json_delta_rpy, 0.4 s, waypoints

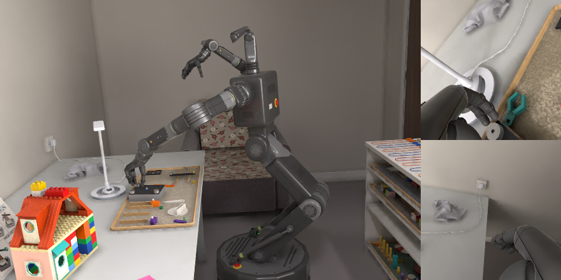R 461 -225 478, -5 41 -91, 99 12 0, 96, tips 15 -12 123, 21 106 124, 4 106 125, -13 107 122, -28 104 102. L 432 487 57, -2 0 -100, -99 14 2, 34, tips 15 -23 124, 24 -72 126, 6 -73 125, -10 -41 61, -21 -40 55. Base. Camera -648 1993 696, 41 -88 -24, -91 -40 -7

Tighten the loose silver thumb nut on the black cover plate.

{"right": {"position": {"x": 0.0, "y": -0.2, "z": 0.0}, "rotation": {"roll": 0.1, "pitch": 0.0, "yaw": 0.0}}, "left": {"position": {"x": 0.5, "y": -0.9, "z": -0.3}, "rotation": {"roll": 0.3, "pitch": 0.0, "yaw": 27.5}, "thumb": {"thumb_x": 0.1, "thumb_y": -0.4, "thumb_z": 0.0}, "index": {"index_x": 0.0, "index_y": -0.6, "index_z": 0.0}, "middle": {"middle_x": 0.0, "middle_y": 1.1, "middle_z": 0.9}, "ring": {"ring_x": 0.0, "ring_y": 2.0, "ring_z": 2.9}, "little": {"little_x": -0.1, "little_y": 0.0, "little_z": 3.0}}}
